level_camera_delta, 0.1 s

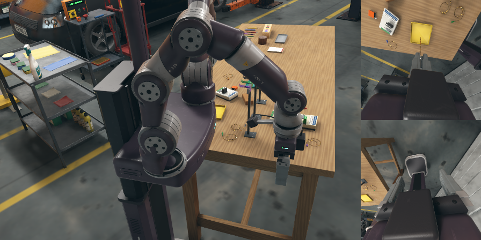R 222 626 649, 0 100 0, -31 0 -95, 94. L 89 672 1472, 1 100 0, -36 0 -93, 7. Base. Camera 978, -5 56 82, 100 9 0

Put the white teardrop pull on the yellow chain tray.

L488539505501500501497 B500500500
